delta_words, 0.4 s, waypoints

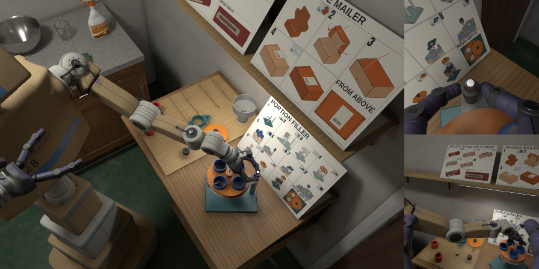R -355 685 436, 61 7 79, 79 -1 -61, 126, tips 0 -74 146, 0 74 147. L 205 1105 586, 72 67 -16, -21 0 -98, 19, tips 0 17 146, 0 -19 146. Base. Camera 1289, 0 82 57, 100 0 0

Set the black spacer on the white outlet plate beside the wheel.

R right 1 L left 2 up 14 away 2 open 61t500532500i500472500 B500500500
